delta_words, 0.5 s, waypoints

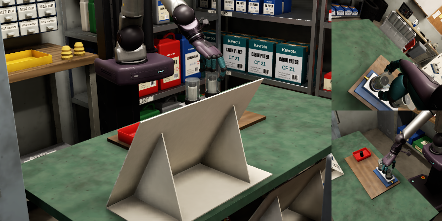R 150 493 1726, -1 100 0, 77 1 -63, 58, tips 15 10 124, 24 83 126, 7 83 126, -10 40 66, -21 39 59. Base. Camera 629, -1 34 94, 100 3 0

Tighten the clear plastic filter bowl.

R right 1 up 1 near 1 ccw 57 tipright 1 open 1t500500500i500500500m500501500r500501499l500500500 B500500500
